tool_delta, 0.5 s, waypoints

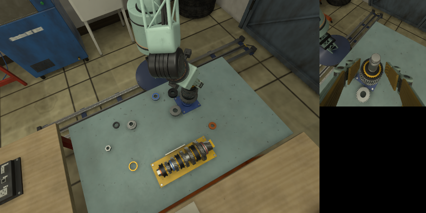R 106 635 446, 33 85 42, 79 0 -62, 79. Camera 1618, -7 90 44, 100 7 0

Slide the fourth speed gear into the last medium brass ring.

R420491513492500513500
